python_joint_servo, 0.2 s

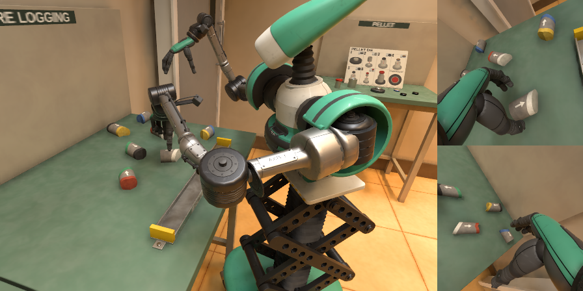R joints 23 69 46 115 79 -114 10, 376 -464 250, 0 0 -100, 100 0 0, 96, tips 15 -12 123, 21 106 124, 4 106 125, -13 107 122, -28 104 102. L joints 88 10 -70 90 85 -71 -14, 447 -161 74, 0 1 -100, 0 100 1, 68, tips 15 -5 124, 24 -89 126, 6 -88 125, -10 -40 66, -22 -39 60. Torso joints 180. Base. Camera 476 668 478, -22 -87 -45, -97 22 4
right.servo_j([0.403, 1.202, 0.798, 2.002, 1.383, -1.988, 0.171])
right.gripper.move(0.096)
right.move_thumb(0.015, -0.012, 0.123)
right.move_index(0.021, 0.106, 0.124)
right.move_middle(0.004, 0.106, 0.125)
right.move_ring(-0.013, 0.107, 0.122)
right.move_little(-0.028, 0.104, 0.102)
left.servo_j([1.541, 0.167, -1.229, 1.567, 1.479, -1.241, -0.247])
left.gripper.move(0.068)
left.move_thumb(0.015, -0.005, 0.124)
left.move_index(0.024, -0.089, 0.126)
left.move_middle(0.006, -0.088, 0.125)
left.move_ring(-0.010, -0.040, 0.066)
left.move_little(-0.022, -0.039, 0.060)
torso.move(0.180)
base.move(0.000, 0.000, 0.000)

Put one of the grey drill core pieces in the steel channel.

left.servo_j([1.522, 0.148, -1.230, 1.534, 1.505, -1.243, -0.327])
left.move_index(0.024, -0.088, 0.126)
left.move_ring(-0.010, -0.040, 0.067)
